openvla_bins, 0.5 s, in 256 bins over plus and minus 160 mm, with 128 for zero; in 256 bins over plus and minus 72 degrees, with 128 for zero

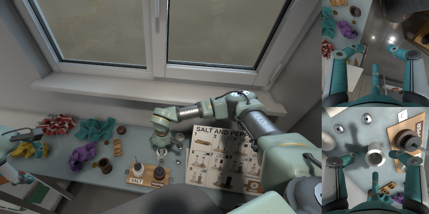R 4 214 730, 0 72 70, -87 34 -35, 71, tips 0 -43 147, 38 22 146, -38 22 147. L -348 155 371, 0 71 70, 70 50 -50, 60, tips 0 38 147, 33 -19 147, -33 -19 146. Base. Head -21 44. Camera 751, 0 -72 -70

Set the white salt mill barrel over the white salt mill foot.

128 138 137 128 128 128 98 128 134 128 124 125 128 134 125 128 128 128 128 128 128 128 107 128 128 128 128 128 128 128 128 128 128 128 128 128 128
